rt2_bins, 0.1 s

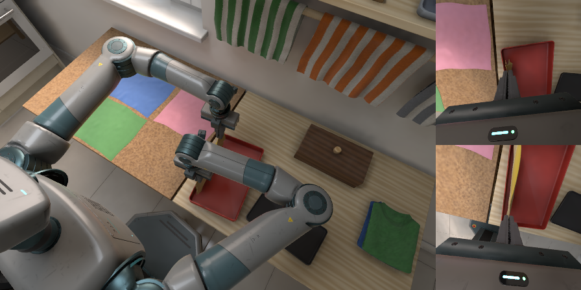R 404 -63 914, 0 0 -100, 25 -97 0, 2. L 595 -10 915, 0 0 -100, 26 -97 0, 2. Base. Camera 235 -297 1779, 33 28 -90, 63 -78 -1

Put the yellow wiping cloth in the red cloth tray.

0 128 128 126 128 128 128 255 128 127 126 128 128 128 255 128 128 128
